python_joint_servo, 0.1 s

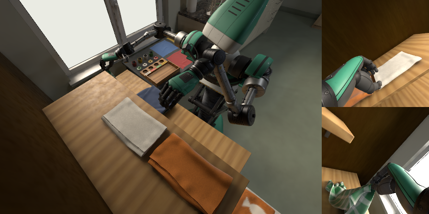R joints 59 95 -45 106 37 -52 65, 555 -564 318, 44 -29 -85, 71 -47 52, 0, tips 13 39 125, 22 49 125, 5 50 126, -13 47 122, -28 48 109. L joints 91 13 -33 96 32 -98 38, 586 38 514, 42 -18 -89, -89 10 -44, 28, tips 15 -25 124, 21 -68 125, 4 -68 126, -13 -69 121, -27 -71 109. Torso joints 224. Base. Camera 830 275 949, -39 -44 -81, -69 72 -6
right.servo_j([1.029, 1.660, -0.777, 1.854, 0.641, -0.911, 1.139])
right.gripper.move(0.000)
right.move_thumb(0.013, 0.039, 0.125)
right.move_index(0.022, 0.049, 0.125)
right.move_middle(0.005, 0.050, 0.126)
right.move_ring(-0.013, 0.047, 0.122)
right.move_little(-0.028, 0.048, 0.109)
left.servo_j([1.594, 0.227, -0.568, 1.670, 0.552, -1.717, 0.666])
left.gripper.move(0.028)
left.move_thumb(0.015, -0.025, 0.124)
left.move_index(0.021, -0.068, 0.125)
left.move_middle(0.004, -0.068, 0.126)
left.move_ring(-0.013, -0.069, 0.121)
left.move_little(-0.027, -0.071, 0.109)
torso.move(0.224)
base.move(0.000, 0.000, 0.000)

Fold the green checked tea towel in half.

right.servo_j([1.029, 1.661, -0.777, 1.855, 0.641, -0.912, 1.140])
right.move_thumb(0.021, 0.085, 0.097)
right.move_index(0.018, 0.024, 0.111)
right.move_middle(0.005, 0.036, 0.117)
right.move_little(-0.028, 0.049, 0.109)
left.move_thumb(0.015, -0.024, 0.124)
